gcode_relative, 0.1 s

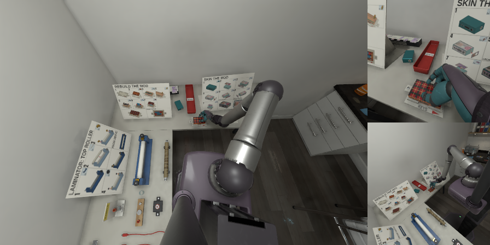R 506 106 881, -9 56 -82, 98 20 2, 14, tips 15 26 125, 15 67 126, 7 43 74, -10 40 66, -22 39 60. Base. Camera 6 163 1769, 44 7 -89, 16 -99 0

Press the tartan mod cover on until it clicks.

G91 G1 X-3.3 Y-1.4 Z17.8 A0.5 B0.3 C0.0 S15.4
M100 (thumb) 0.2 -2.0 0.4
M100 (index) 0.0 2.5 0.0
